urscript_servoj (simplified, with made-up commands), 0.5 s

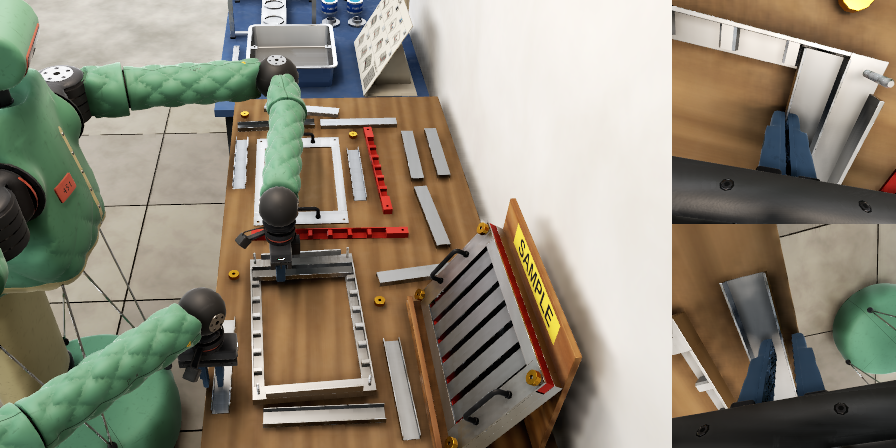R joints 92 84 -98 134 85 -85 -43, 519 -419 21, 0 0 -100, -100 -6 0, 17. L joints 89 18 -94 108 -91 86 -84, 637 -125 27, -2 0 -100, -11 99 0, 1. Torso joints 580. Base. Camera 746 -1233 1154, 1 75 -66, 100 0 2
right: servoj([1.6026, 1.4623, -1.7103, 2.3412, 1.4915, -1.4864, -0.7529])
right: rq_move(215)
left: servoj([1.5615, 0.3192, -1.6359, 1.8896, -1.5920, 1.5045, -1.4584])
left: rq_move(253)
set_torso([0.580])
set_base([0.000, 0.000, 0.0000])

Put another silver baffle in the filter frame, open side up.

right: servoj([1.6267, 1.4608, -1.7457, 2.3386, 1.4880, -1.4765, -0.7537])
right: rq_move(255)
left: servoj([1.5675, 0.3174, -1.6543, 1.8925, -1.6012, 1.4890, -1.4517])
left: rq_move(254)
set_base([0.000, 0.000, -0.0001])
